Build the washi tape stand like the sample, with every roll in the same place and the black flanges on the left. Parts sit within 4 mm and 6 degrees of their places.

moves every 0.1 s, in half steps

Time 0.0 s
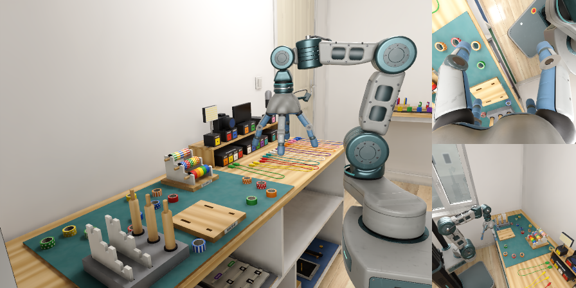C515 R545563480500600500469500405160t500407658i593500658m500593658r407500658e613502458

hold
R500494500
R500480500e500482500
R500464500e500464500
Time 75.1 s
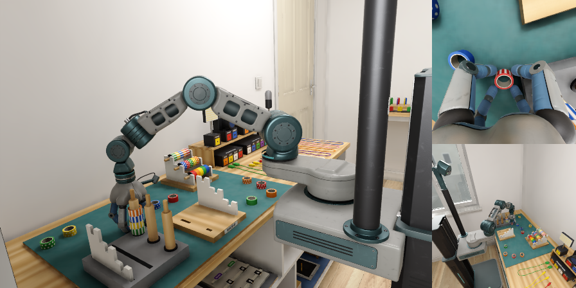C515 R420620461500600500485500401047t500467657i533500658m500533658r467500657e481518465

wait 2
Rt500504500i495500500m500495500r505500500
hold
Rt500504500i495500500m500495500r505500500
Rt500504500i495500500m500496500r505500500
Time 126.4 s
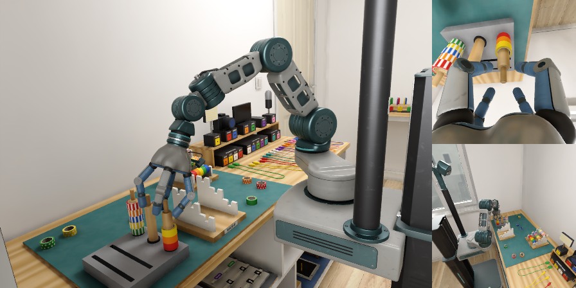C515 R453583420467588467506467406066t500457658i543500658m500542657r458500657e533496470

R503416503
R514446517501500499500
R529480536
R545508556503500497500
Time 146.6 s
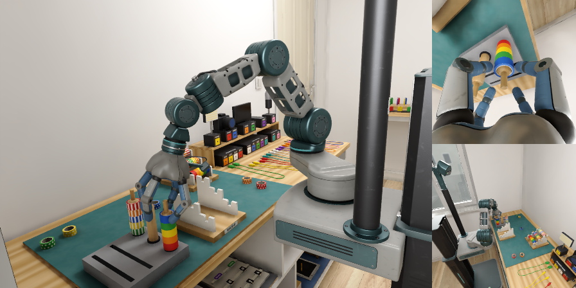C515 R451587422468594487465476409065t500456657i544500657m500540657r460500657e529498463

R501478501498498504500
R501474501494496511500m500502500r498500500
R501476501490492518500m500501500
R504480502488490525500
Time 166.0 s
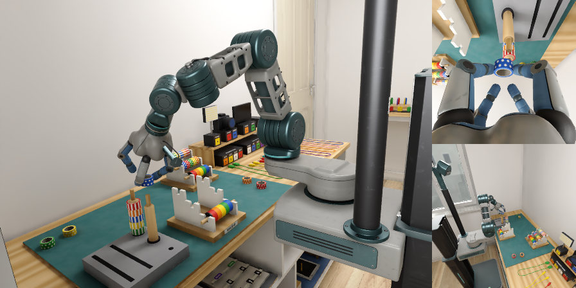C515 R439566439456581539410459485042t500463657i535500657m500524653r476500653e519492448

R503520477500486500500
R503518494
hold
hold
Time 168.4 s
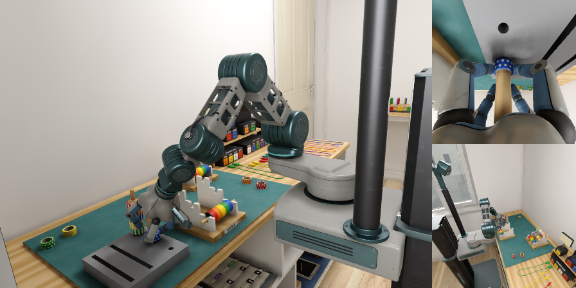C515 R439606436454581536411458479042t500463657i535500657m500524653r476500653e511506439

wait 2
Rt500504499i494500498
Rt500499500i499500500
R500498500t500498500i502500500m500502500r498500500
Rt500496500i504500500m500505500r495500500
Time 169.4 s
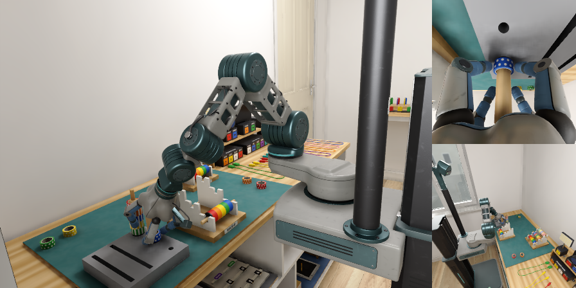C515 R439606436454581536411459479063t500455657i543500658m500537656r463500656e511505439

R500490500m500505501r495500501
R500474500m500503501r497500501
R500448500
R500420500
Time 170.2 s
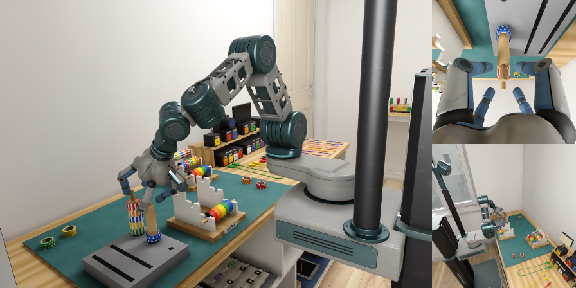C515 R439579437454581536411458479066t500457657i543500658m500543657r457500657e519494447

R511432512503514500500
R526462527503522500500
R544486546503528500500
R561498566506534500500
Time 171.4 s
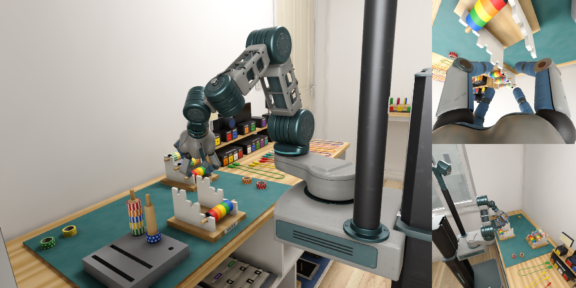C515 R475574475489578562418458539067t500457657i543500658m500543657r457500657e531490459

R570526577503538500500
R568526574503538500500
R566528572503538500500
R566528572504538499500
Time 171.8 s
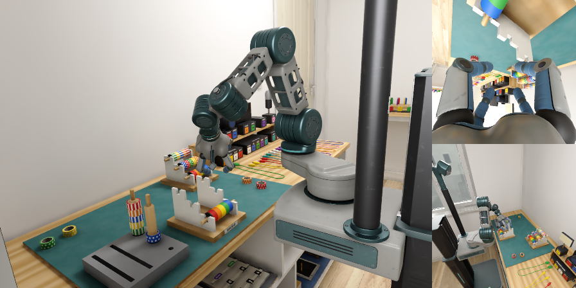C515 R489579489505576564430456557067t500457657i543500658m500543657r457500657e535490465

R568528574503538497500
R566526572501540499500
R566526572503538500500
R566528572503538500500
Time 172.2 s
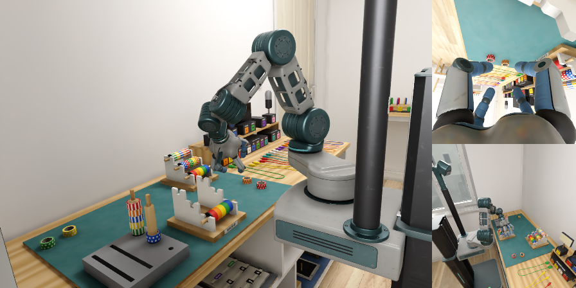C515 R505586506525575562451455575067t500457657i543500658m500543657r457500657e536491471

R568528574503538500500
R566528575503538500500e505516537
R568528577503538500500
R570528577504538502500
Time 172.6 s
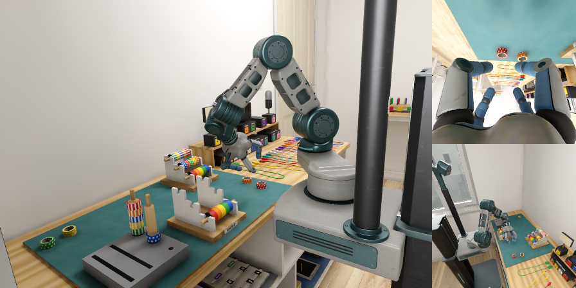C515 R520592522542573553474453585067t500457657i543500658m500543657r457500657e536494479

R566528575503536500500
R561526566503532500500
R546524551503526500500
R526526527503518500500
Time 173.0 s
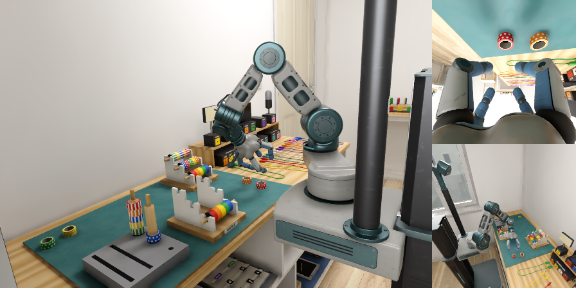C515 R534598536554572543495452587067t500457657i543500658m500543657r457500657e535498488

R508522512503510500500
R503510503
hold
hold
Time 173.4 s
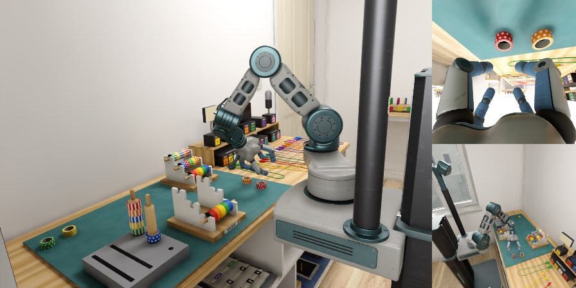C515 R535600537556572542499450587067t500457657i543500658m500543657r457500657e533500490

hold
hold
R500500500
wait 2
R500516500t500498500i502500500m500502500r498500500
R500534503
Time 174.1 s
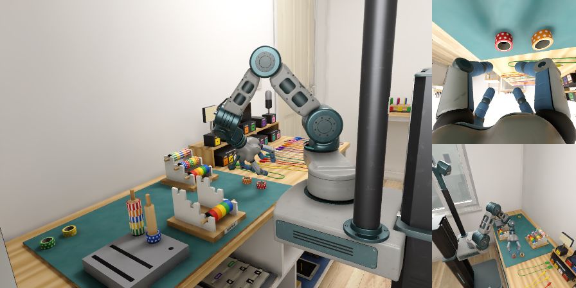C515 R535602537556572542499450587067t500457657i543500658m500543657r457500657e532500490

R500552503
R501560501499502501500
R501554501
R500538500
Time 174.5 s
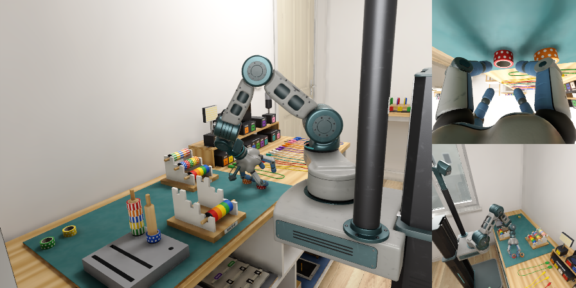C515 R535613538556572541500451587070t500455657i545500658m500544657r455500657e526507493

R500520500
hold
R500500500
hold
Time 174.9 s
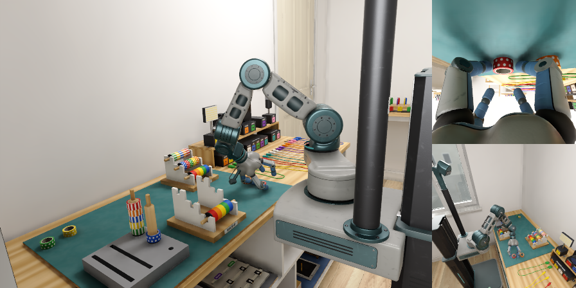C515 R535616538556572541500451587070t500455657i544500658m500545657r455500657e525508493

Rt500505500i494500500m500494500r506500500
Rt500501500i498500500m500498500r502500500
Rt500504500i493500499m500493499r507500499
Rt500504500i495500500m500495500r505500500
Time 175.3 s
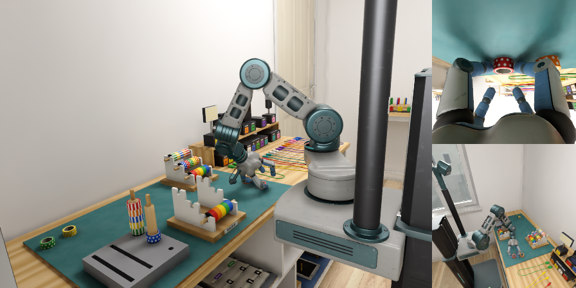C515 R535616538556572541500451587062t500458657i540500657m500540657r460500657e525508493

hold
Rt500499500i501500500m500496500r504500500
Rt500500501i499500500m500500501r500500501
Rt500503499i494500498m500496499r504500499
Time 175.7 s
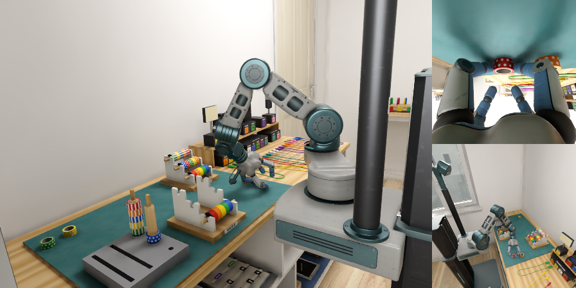C515 R535616538556572541500451587058t500459658i539500658m500536657r464500657e525508493

Rt500508498i488500497m500492497r508500497
Rt500509497i486500496m500489496r511500496
R500496500i488500497
R500482500500498500500t500508498i488500496m500494498r506500498
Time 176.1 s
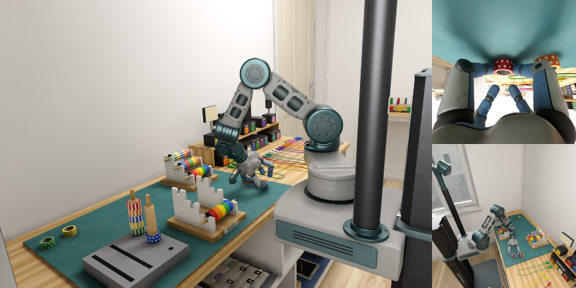C515 R535615538556572541500451587045t500462657i535500657m500526654r474500654e526508493

R497464497500494500500
R489446486500482500500i489500497e533466471
R475438471500472500500e542460457
R456442448501466499500
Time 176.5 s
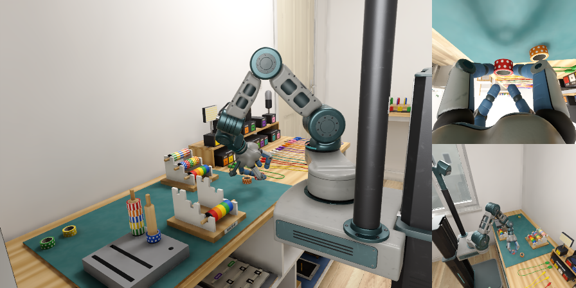C515 R531603533549572549487451586043t500463657i535500657m500524653r476500653e532501487

R439452431501464499500
R430460423500464497500
R431462422499464499500
R431462422500462500500
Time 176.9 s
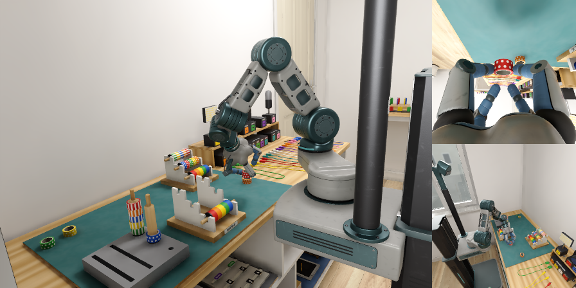C515 R516595518534572560464451579043t500463657i535500657m500524653r476500653e535495476

R431460422500462500500
R431460425500462500500
R431462425500462500500
R432464423501462499500
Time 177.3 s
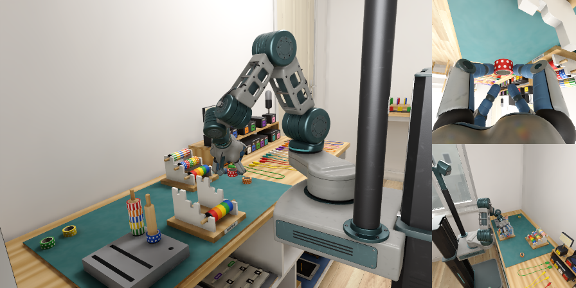C515 R501586501515572567443451566043t500463657i535500657m500524653r476500653e536492468

R432462423501462499500
R432462426500462500500
R432462426500462500500
R431462425500462500500
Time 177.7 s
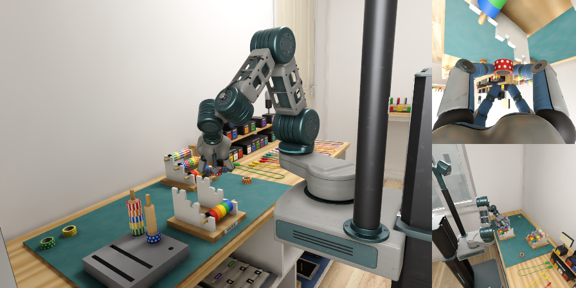C515 R486578486496572569426451547043t500463657i535500657m500524653r476500653e534490462

R430462423500462500500
R431466425501462501500
R430468423501460501500
R428472422500460500500
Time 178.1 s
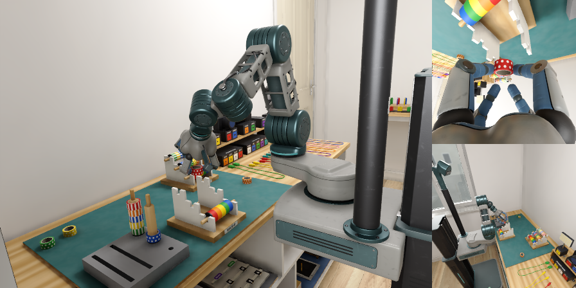C515 R472571471479572566417451527043t500463657i535500657m500524653r476500653e530490456

R428474422500462500500e482508470
R427480421501462501500i489499496
R427484421501462501500
R425488419499462501500
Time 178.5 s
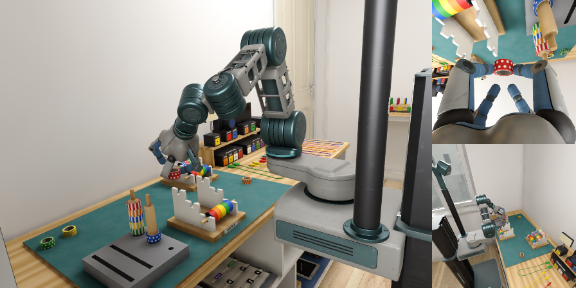C515 R454566452460572557413451500043t500463657i535500657m500524653r476500653e526491449

R427492423499462501500i489499496
R434496431499464501500i489499496
R443500441500470500500i489499496
R463512461500476500500i489499496
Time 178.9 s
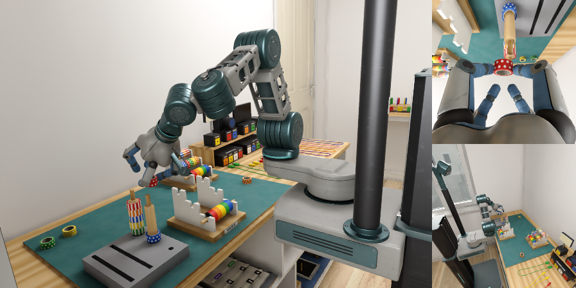C515 R441566437448572546415452480043t500462657i534500657m500524653r476500653e521492444

R482520481499482501500i489498496
R496514496i489498496
Ri489498496
Ri489498496
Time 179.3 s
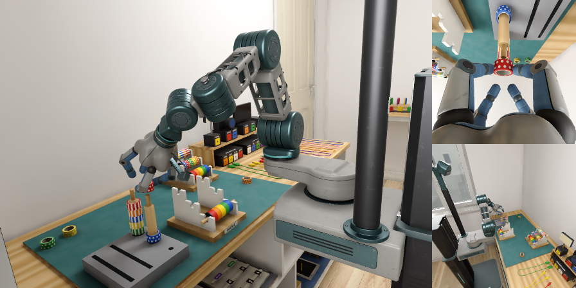C515 R439568436445572542416451475043t500462657i534500657m500524653r476500653e521493444

Ri489498497
R501500501i489498497
Ri489498496
Ri489498496
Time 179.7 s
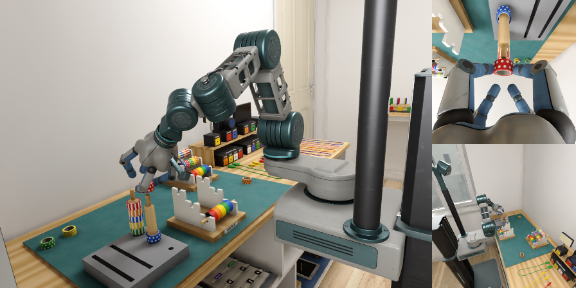C515 R439568436445572542416451475043t500462657i535500657m500524653r476500653e521493444

Ri489498496
Ri489498496
Ri489498496
R500504500i489498496
R500522500i489498496
R500540500i489497496
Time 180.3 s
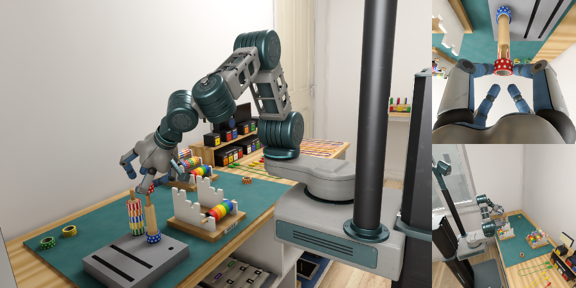C515 R439570436445572542416451476043t500462657i534500657m500524653r476500653e521493444

R499552499i489497496
R500558500i489497496
R500556500i489497496
R500552500i489497496
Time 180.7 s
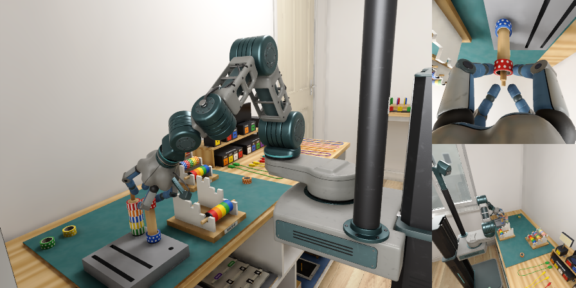C515 R439582436445572543416451476043t500462657i534500657m500524653r476500653e518497441

R500550500i489497496
R501550501i490497496
R501550501i490497497e492528488
R500548500i490497497e492530488
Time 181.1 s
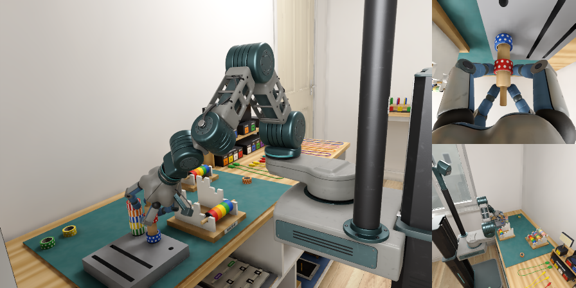C515 R439593436445572543416451475043t500462657i535500657m500524653r476500653e516501437

R500544500i489497497e488520487
R501540499i489497497e488514487
R501524499i489497496e496514493
Ri489497496e499502499
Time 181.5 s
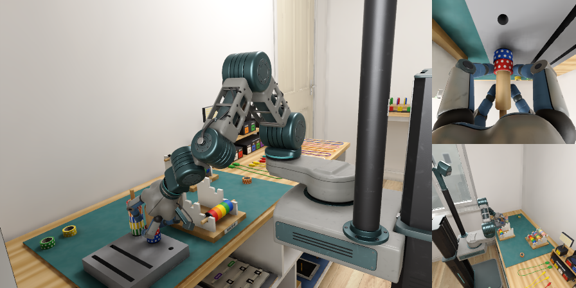C515 R439601436445572542416451475043t500462657i535500657m500524653r476500653e514505435

Ri489497496
Ri490497497
Ri490497497
Ri490497497
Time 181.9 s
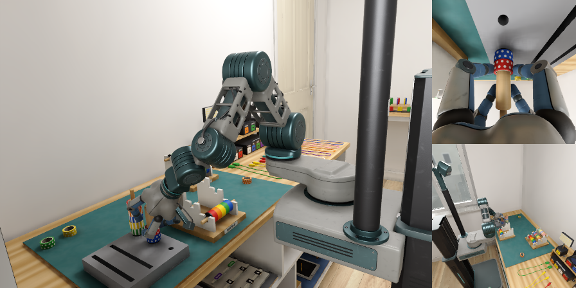C515 R440601436445572542416451475043t500462657i535500657m500524653r476500653e513505435

Ri490497496
Ri490497496
Rt500505499i492497497
Rt500502499i497499499
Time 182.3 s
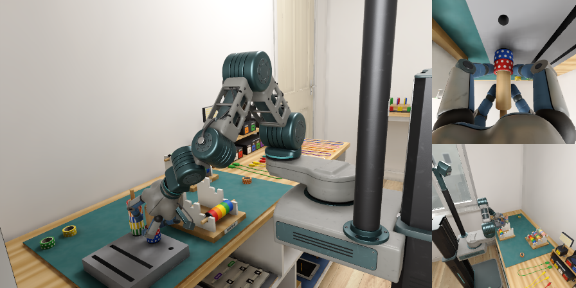C515 R440601436445572542416451475043t500462657i535500657m500524653r476500653e513505435

Rt500499500i501500500m500501500r499500500
R500498500t500497500i503500500m500503500r497500500
Rt500496500i504500500m500506500r494500500
Rt500496500i503500500
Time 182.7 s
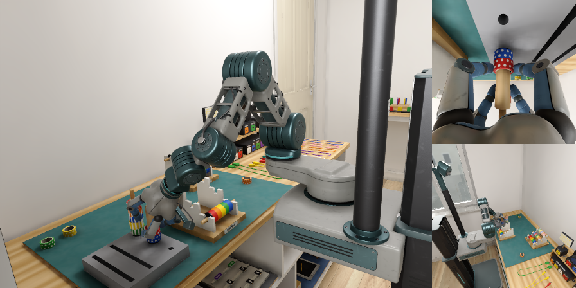C515 R439600436445572542416451475049t500459657i538500657m500527653r473500653e513505435

hold
Rt500499500i502500500m500507502r493500502
R500498500t500501500i502500500m500509503r491500503
R500484500m500510503r490500503
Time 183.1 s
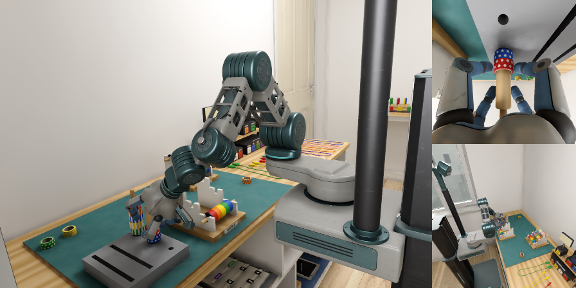C515 R439600436445572542416451475058t500457657i541500657m500534655r466500655e513505435

R500464500i502500500m500508502r492500502
R500436500t500500501r495500502
R499414501m500503501r497500501
R499400501m500502501
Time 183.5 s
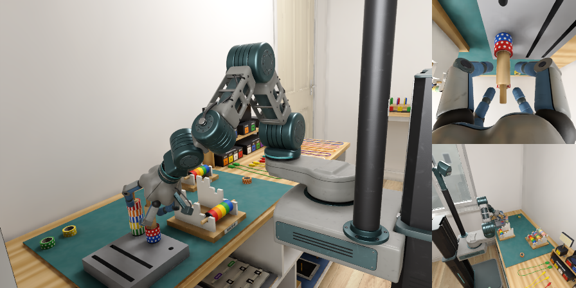C515 R439588436445572542416451475065t500457658i543500657m500541657r458500657e517499439

R499398501501500501500
R493414501501498501500r499500500
R483436502
R455464507500496500500
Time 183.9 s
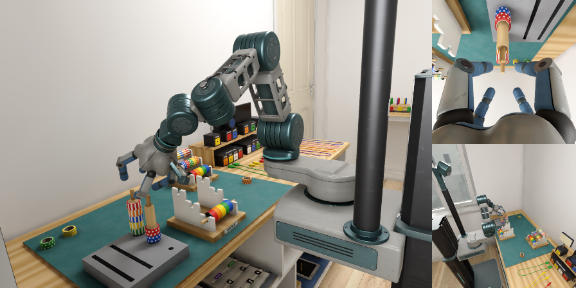C515 R438570436444572541417451474066t500457658i543500657m500543657r458500657e520493444

R426488512500494500500
R405500516501492501500
R395504517501490501500
R392510517500490500500
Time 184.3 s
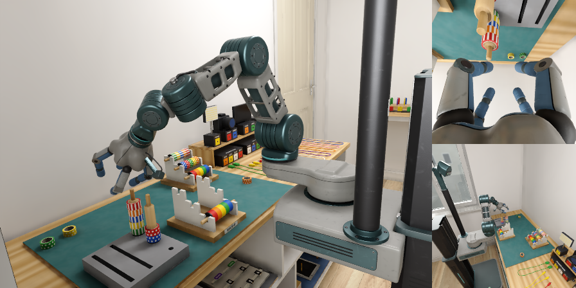C515 R419568439443572539418451470066t500457658i543500657m500543657r457500657e511497443

R391516519500490500500
R392524517500488503500
R394530516500488503500
R396538516499490501500e431554500
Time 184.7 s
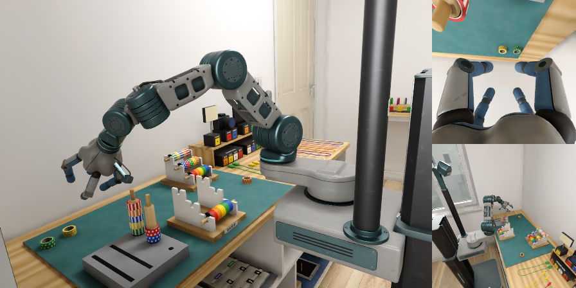C515 R397573443440572535420452464066t500457658i543500657m500543657r457500657e497504442

R398546517499490501500
R402552519500490503500
R405558516500488503500
R406564512500488503500
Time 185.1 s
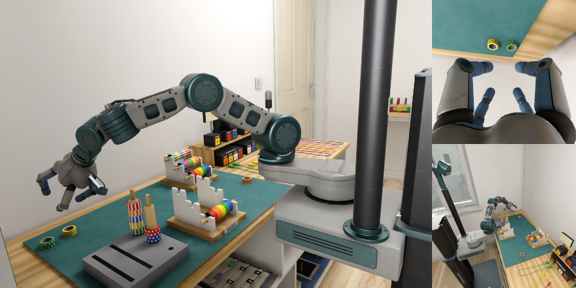C515 R376583446438572531423452458066t500457658i543500657m500543657r457500657e481517441

R411566513499490501500
R415564512499490501500
R420560512500490503500
R438548510500492503500
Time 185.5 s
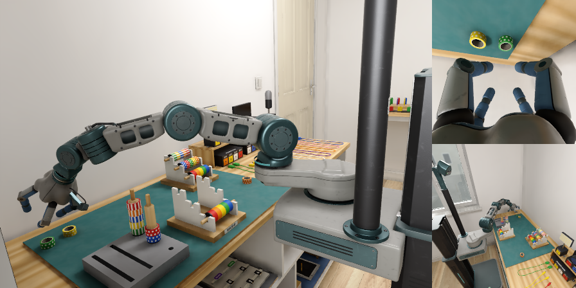C515 R358596449436572526426452453066t500457658i543500657m500543657r457500657e468535439

R459534506
R479516501
R493508498499498501500
hold
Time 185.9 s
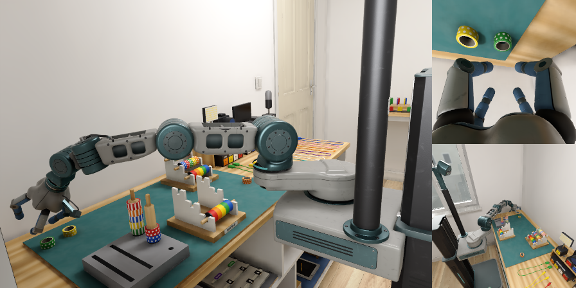C515 R352600450435572525427451452066t500457658i543500657m500543657r457500657e465544438

hold
R500500500
hold
hold
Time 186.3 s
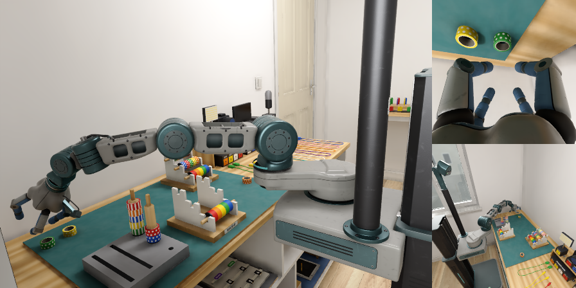C515 R352600450435572524427451452066t500457658i543500657m500543657r457500657e465544438

hold
hold
R501516501t500498499i502500500m500502500r498500500
R500534503
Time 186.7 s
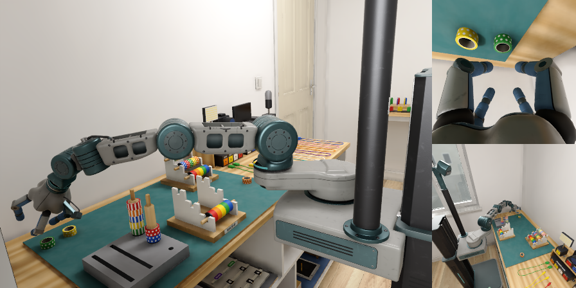C515 R352603450435572524427451452068t500457657i544500657m500543657r457500657e465544438

R498552504t500498500
R500558503
R501554501
R500538500
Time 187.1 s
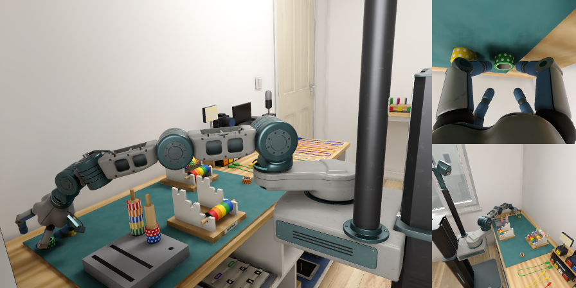C515 R352613451435572524427451452070t500455658i545500657m500544657r456500657e464551438

R500520500
hold
hold
Rt500511500i489500500m500489500r511500500
Rt500503499i496500499m500495499r504500499
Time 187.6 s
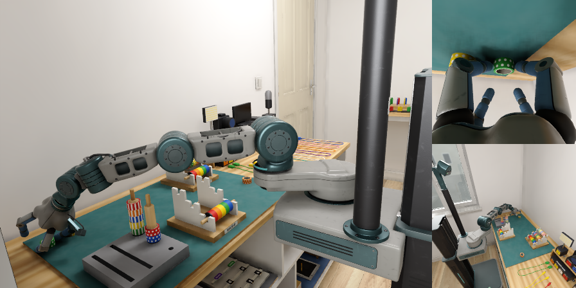C515 R352615451435572524427451452067t500457658i543500657m500543658r457500657e464553438

Rt500506498i491500498m500490498r509500498
Rt500507497i488500496m500488496r511500496
R500490500i489500497
R500472500t500507499r508500498
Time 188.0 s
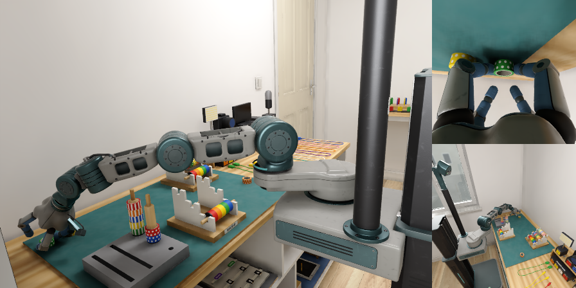C515 R352615451435572524427451452049t500462656i537500656m500530654r469500654e464552438

R510450499500504500500t500507499i491500498e510460507
R528432495501506499500m500499500
R551428493501508499500
R577432488500508500500t500507499i490500498m500497500r503500500
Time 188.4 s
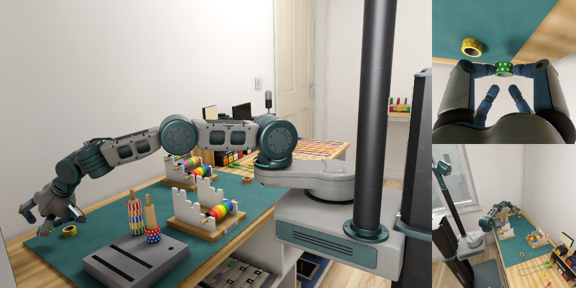C515 R357602450436572527426451454043t500465656i535500656m500527654r473500654e468539439

R594440485500510500500
R598442487499510499500
R595444484500510497500i489500497
R595444484500510497500
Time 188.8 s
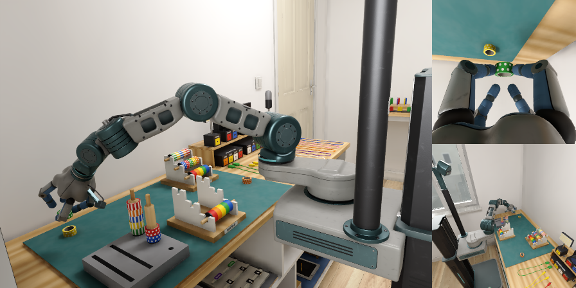C515 R377590447437571531423450459040t500466657i535500657m500524654r475500654e482519442

R597442482501510499500
R597442482501510499500
R595444484500510497500
R595446484499510499500
